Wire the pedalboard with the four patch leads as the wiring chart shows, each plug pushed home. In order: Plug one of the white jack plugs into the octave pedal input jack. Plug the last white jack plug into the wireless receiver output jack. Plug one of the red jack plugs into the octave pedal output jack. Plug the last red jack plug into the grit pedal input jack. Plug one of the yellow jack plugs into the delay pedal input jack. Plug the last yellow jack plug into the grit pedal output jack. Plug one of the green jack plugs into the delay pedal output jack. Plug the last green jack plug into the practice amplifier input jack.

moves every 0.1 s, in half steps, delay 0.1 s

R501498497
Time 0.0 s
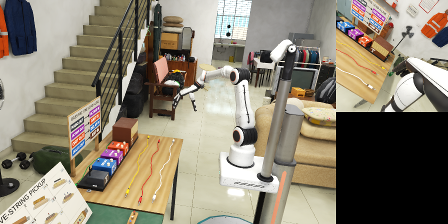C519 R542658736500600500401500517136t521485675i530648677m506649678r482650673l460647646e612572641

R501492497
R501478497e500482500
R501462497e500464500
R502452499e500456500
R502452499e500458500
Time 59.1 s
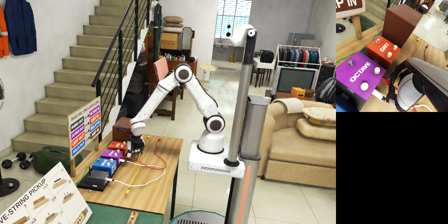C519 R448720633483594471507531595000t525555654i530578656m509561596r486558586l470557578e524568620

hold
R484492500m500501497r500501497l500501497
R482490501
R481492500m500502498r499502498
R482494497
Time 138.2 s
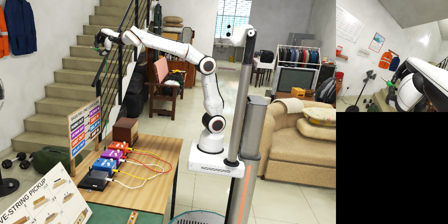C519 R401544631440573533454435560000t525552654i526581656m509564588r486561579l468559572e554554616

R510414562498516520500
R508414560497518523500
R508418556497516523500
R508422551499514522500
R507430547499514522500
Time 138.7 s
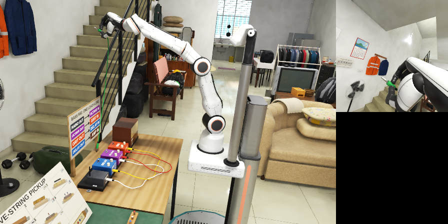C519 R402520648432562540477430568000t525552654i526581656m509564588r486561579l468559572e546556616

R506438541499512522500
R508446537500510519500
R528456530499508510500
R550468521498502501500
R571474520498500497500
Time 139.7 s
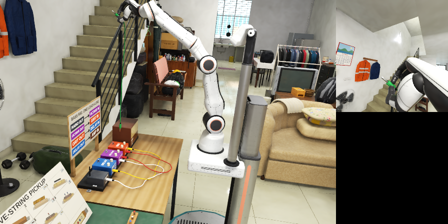C519 R426500664430557543489432573000t525552654i526581656m509564588r486561579l468559572e560552620

R604502540494502490500
R599506548494504490500
R591510555494508490500
R586512560494512490500
R579516569494514490500
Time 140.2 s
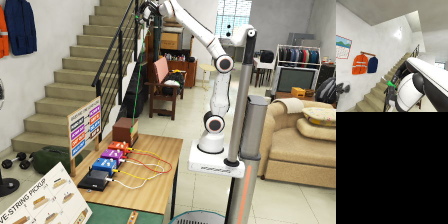C519 R453502676436564541486437577000t525552654i526581656m509564588r486561579l468559572e582551621

R570518577494516490500
R559520586494518490500
R549520589495520489500
R543524593494520487500
R535526593493520488500
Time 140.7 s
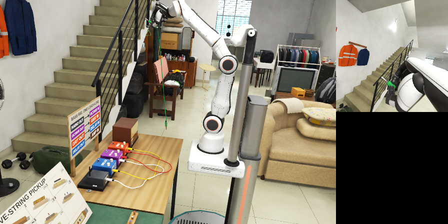C519 R472508698447572545492443582000t525552654i526581656m509564588r486561579l468559572e586551618

R526526589494518490500
R517524583495514491500
R513522572496512493500
R511520564496512493500
R508516556497510495500
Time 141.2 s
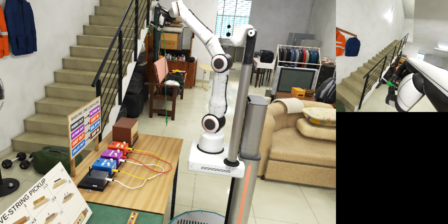C519 R480515721459579545498450586000t525552654i526581656m509564588r486561579l468559572e577551621

R505516546498506497500
R504512537498504497500t502515494
R502508527499504498500t502515493
R502504515t503516493i504483490
R502502503502502499500
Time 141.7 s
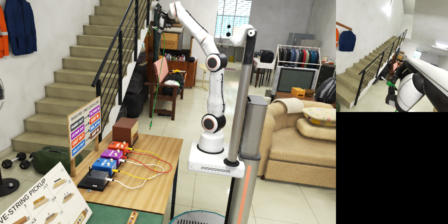C519 R482519733464582544501453588000t525552654i526581656m509564588r486561579l468559572e571551626

hold
hold
hold
Rt505515493i492484489
R499498498
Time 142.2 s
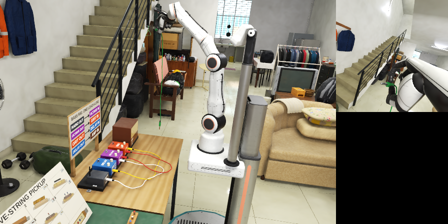C519 R482520733465582545502452588000t524553654i537578656m509564588r486561579l468559572e571551626

hold
hold
Rt506515493
hold
hold
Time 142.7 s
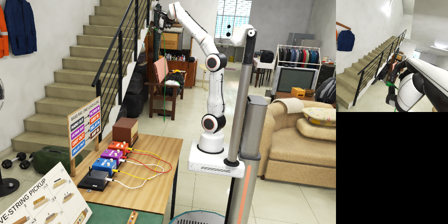C519 R482520733465582545502452588000t525553654i533580656m509564588r486561579l468559572e571551626

R500522496495500496500
R498546489491502494500
R497560483488502491500
R498564473487502489500
R497574460486502488500
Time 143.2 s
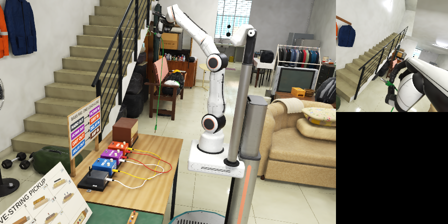C519 R481528731469586541500457590000t526552654i533580656m509564588r486562579l468559572e572551625

R493582450485500486500t505516493i497482488
R494582443483498484500
R492584437482498485500
R490582433483496484500t504517492i501484490
R490580433485496483500
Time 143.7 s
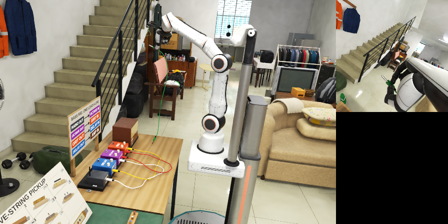C519 R480551716480594528496470595000t528552655i527580656m509564588r486562579l468559572e578551621

R489578432485496483500i503486491
R490576429485496483500
R490578426487494482500
R489576427489494481500
R489576427489494481500
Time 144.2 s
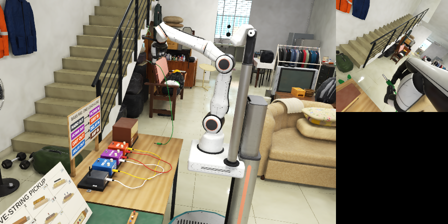C519 R478573697493598518489482598000t529552655i526580655m509564588r486562579l468559572e583551619

R489576427490492483500
R489576425494490490500t501517491
R491574424495488496500
R494572424496488500500
R492574425497486502500
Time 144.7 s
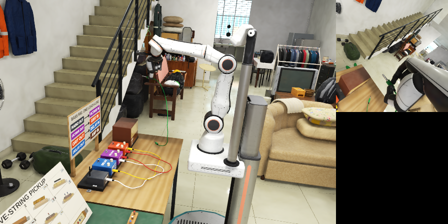C519 R476594676504599513480488597000t529552655i526580655m509564588r486562579l468559572e586551620

R491574424495486503500
R492572425495486503500
R493576423495486503500
R493576423494486501500
R491574424494486501500t500517491i503485492
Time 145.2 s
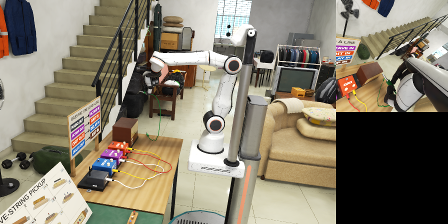C519 R473615655500599511468489594000t529552655i526580655m509564588r486562579l468559572e592552622

R491574424494488501500
R492576425494488501500
R492578425493488500500
R492576425493488500500
R494574424494486501500
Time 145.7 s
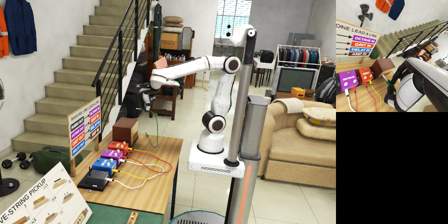C519 R471636633499600508457492590000t529552655i526580655m509564588r486562579l468559572e589551624

R495572426501480502500
R495570430507472503500
R494574429509466504500
R494574429509464504500t499517491
R495576426507464503500
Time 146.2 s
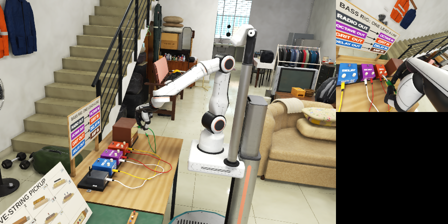C519 R469657613496599513439487578000t529552655i526580655m509564588r486562579l468559572e580551623

R495578426504464502500
R495578426502466503500
R495578426498468501500
R495580426496468500500
R497578429495470499500
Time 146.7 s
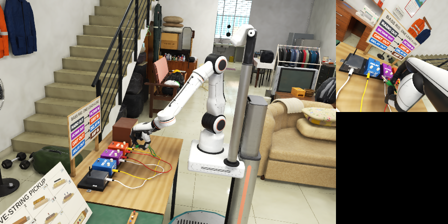C519 R467678593489598517418482554000t527552655i526580656m509564588r486562579l468559572e567552614

R497578429492474495500
R495578430490476495500
R495580430490478495500
R496580432489480493500
R496578435486480492500
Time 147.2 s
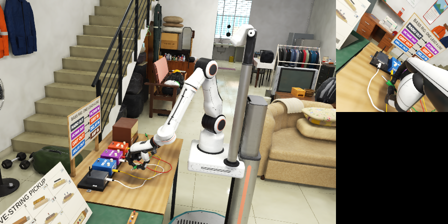C519 R467701573491599510406488533000t527552655i526580656m509564588r486562579l468559572e552557600

R497576437485482490500
R497572441488486491500
R496562447491490494500
R497550453495492496500
R497538460499494498500
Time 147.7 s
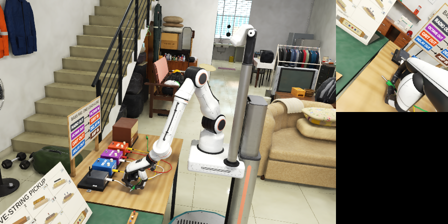C519 R466722556499600500402499520000t527552655i526580656m509564588r486562579l468559572e538567587

R495528465500494500500
R495522473t500513493i503488493
R498508485498498501500t500504498i501496498
Rt501499500i499500500
R500498500t501498501i499501500
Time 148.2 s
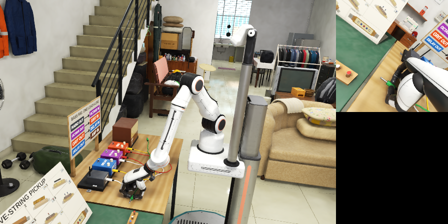C519 R465729547500600500401500516000t526552654i527580656m509564588r486562579l468559572e534573580

R499494503t501498501i499502500
R501476509496500500500t501498500i500502500
R503458517491500501500t500494500i499506500m500499503r500499502l500499502
R504456526485500502500t499492500i499508500m500499508
R504468533481500504500t498494500i499507500m500500510r500497508l501497507
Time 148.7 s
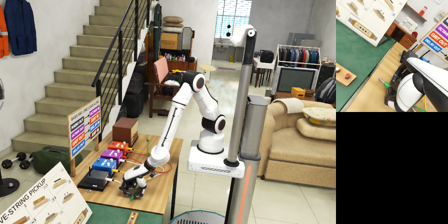C519 R465725548499600497401500516005t527548655i525584656m509564589r486561580l468559572e536570584

R505480532483500503500m500500509r500498505l501499504
R506488525487500501500m500499508r500498509l502498508
R503496512m500500503r500499507
Rm500500503r500499506l501499505
Rm500500503
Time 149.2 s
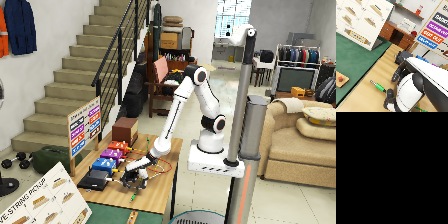C519 R466720554497599484401500515014t525541655i524592656m509562602r486558591l470556582e539565592

R501500502l500500501
hold
hold
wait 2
R502498503
Rl501500501
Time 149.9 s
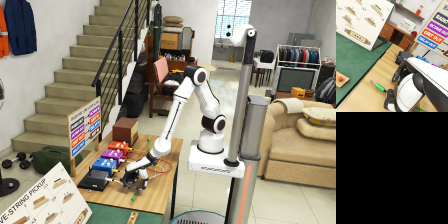C519 R466720554497599484401500516014t525541655i524592656m509562605r486557593l469555584e539565592

R502496503
hold
hold
hold
R504512484496506500500t500501500
R505526466494512501500t500504499i501497499m500500498r500500499l500500498
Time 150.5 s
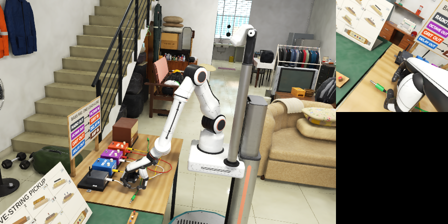C519 R466720554497599484401500516014t525541655i524592656m509562605r486557593l470555585e539565592

R504536465494512501500t500501500i500499500m500500501r500500501l500500499
R503538475494512501500t500503499i500497499m500500498r500500498l500500498
R503532489t499500500i500499501m500500501r500500501l500500501
R501522495t499503500i500496500
R502512499t500503501i501496501
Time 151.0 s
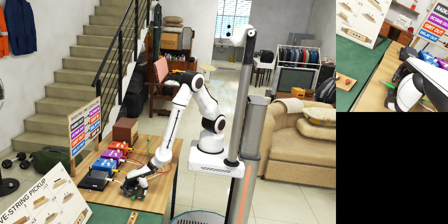C519 R467729547495598480403500525010t525545654i525590656m509562604r486557593l470555583e534572583

Ri500495500
R502504503t500502501i500496501
Rt500502500i500495500
Rt500502500i501495500
Rt500503500i501495500
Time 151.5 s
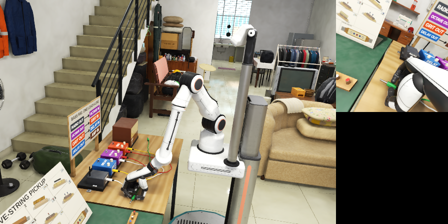C519 R467730546495598480403500525003t525548654i525583656m509561605r486557594l470555585e533573582

Rt500501500i500499499
R502494503t501507497i501494496m500500497r500501497l501501497
R502480503t501513494i502488493m500500495r500500496l501501496
R502462511500506500500t502514493i503486492r500500496
R501452521497514499500t501509496i502491496m500500495r500500496l501501496
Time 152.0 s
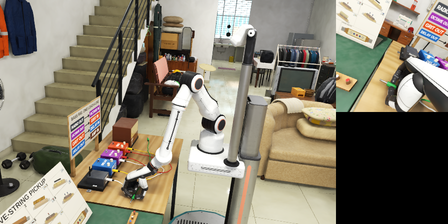C519 R467728546495598480403500525000t525550653i526580655m509562602r486558591l470556582e535571583

R500456523496518498500t501507498i501493498m500500496r500500496
R500464523496522498500t501509497i501491496m500500496r500500496l501501497
R498470527496526498500t501511496i501489495m500500496r500501496l500501497
R495470531497528495500t502513494i502487493m500500496r500501496l500501497
R493470535497530495500t502515493i503485492m500500496r500501496l500501497
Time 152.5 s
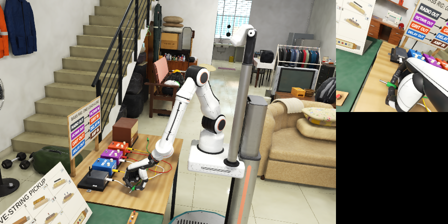C519 R466718552492597478410502543000t524551654i526580656m509562595r486558585l470558577e541565589

R493470539495532496500t502516492i503484491m500501496r499501496l500501497
R493474546495534496500r499501497
R492476552494536494500t503518492i504483491m500502498r499502498
R490482553494536494500l500500499
R490486553495536496500
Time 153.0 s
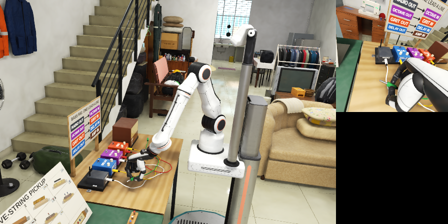C519 R464710563488596475428509568000t524551653i529579656m509563590r486559580l469559573e545561595

R491492555495538496500
R494496555495538496500
R496500556495536496500t507517491r500501499
R496504556495536496500t508517491i492486491
R495510554495536496500
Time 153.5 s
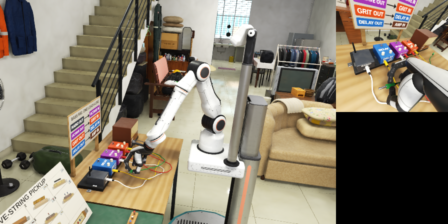C519 R462708578483595475456516589000t522552654i538576655m509564589r486560580l469559572e543560600

R494514553494536494500
R492516552494538494500t506519491i503485492
R488518549495538496500
R483522545495536496500
R477522542495534496500
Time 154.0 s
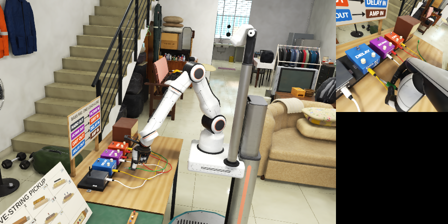C519 R459713592478595476491523597000t526551654i526579656m509564589r486561579l469559572e537563602

R471524536496528498500
R467522530498522497500
R469518521499512498500
R473512514500504500500
R484504508
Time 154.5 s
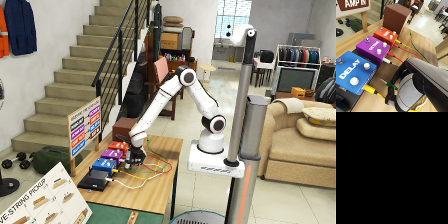C519 R450719601476595478515526595000t526551654i526579656m509564589r486561579l469559572e526569603

Rt503515493i502488494m500500499
Rt503512494i502490495r500501499
Rt502508496i501494497l500501500
R501498502
hold
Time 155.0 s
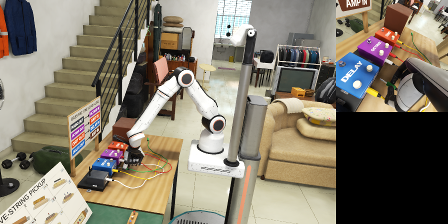C519 R448720601476595478515526595000t527551654i526579657m509564588r486561579l469560572e524570603

Rr499500500
R497496507499494503500
R494494509499490503500
R494494506500492500500
Rt502510495i502491495m500500501l501499500
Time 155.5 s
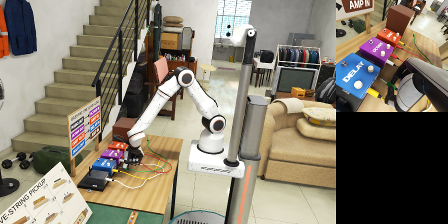C519 R447720602476594477511526596000t527551654i526580657m509564588r485561579l468560572e525570604

R501498502t501508496i501493496
R501498502
Rt501508497
hold
hold
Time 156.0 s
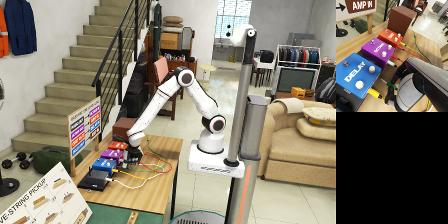C519 R447720602477594477510526596000t527551654i526580657m509564589r485561579l468559572e524570604

R495498503500498500500
R490500503500496500500
R489500505
R490498503
R492498502
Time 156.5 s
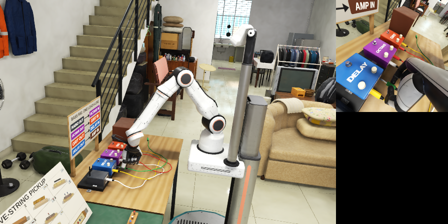C519 R444720603477594477508526596000t527551654i526580657m509564589r485561579l468559572e523571604

R492498502
hold
hold
hold
hold
R495498503
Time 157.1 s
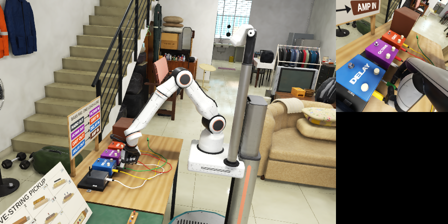C519 R443720603477594477508526596000t527551654i526580657m509564589r485561579l468559572e522571604

R488498503t500508497i501492496
R486498504
R485496502t500506498i501494497
R488496503t501502499i500498499
R494498501t502499500i500501500l500500501
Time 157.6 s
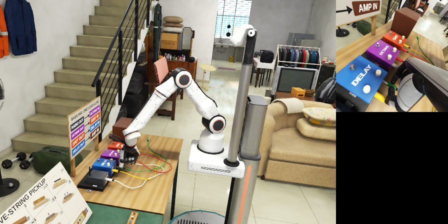C519 R440720603477595477508526596000t524551654i526580657m509564589r485561579l468559572e521572604

R498500501t502499500i500502500l500500501
R501500502t502498500i500502500l501500500
R504500502t501497500i500503500l501500500
R509498499t500495500i499506500m500499502r500499502l501499501
R527500495t498496500i499505500m500499508l500500504
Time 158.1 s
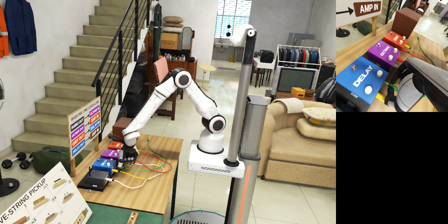C519 R440720604477594477508526596004t527548654i526582657m509564589r485561579l468559572e521572605

R544500492t498505500i500496500m499498516r501496514l502496512
R534500494t498507500i500495500
Ri500495500
R498498501t500504500i501495500
Ri501494500
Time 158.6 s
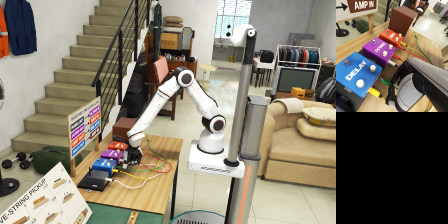C519 R446720602477594477508526596000t524551654i525583657m509561605r486557593l470555584e524570604

R499498503t500498500i500499499
R497498502t501505496i501493495m500500498r500501498l500501498
R489498502t502512493i502487492m500500495r500500496l501500496
R485496502t503517491i503484490r500500496l501501496
R481494504i503485491m500500495r500500496l501501496
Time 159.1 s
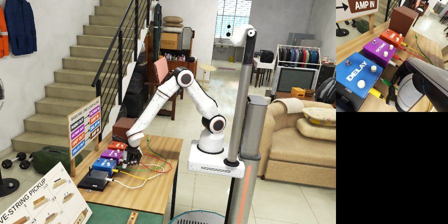C519 R445720602477595477508526596000t524552653i526579656m509561603r486557591l470556582e523571604

R483496503t503517492i503484491m500500496r500500496l501501496
Rm500500496r500501496
R488496500m500500496r499501496l500501497
R488496500498498501500m500500496r499501496l500501497
Ri503483491m500500496r499501496l500501497
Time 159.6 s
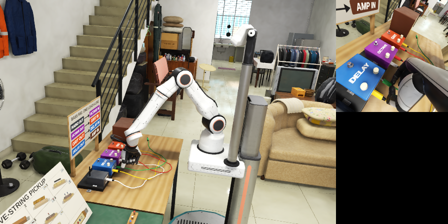C519 R443720603477595477509526596000t523553654i526579655m509562596r486558585l470557577e522572604

Rm500501496l500501497
hold
Rt502518491m500502498r500502498l500501499
R490494499
R486490499
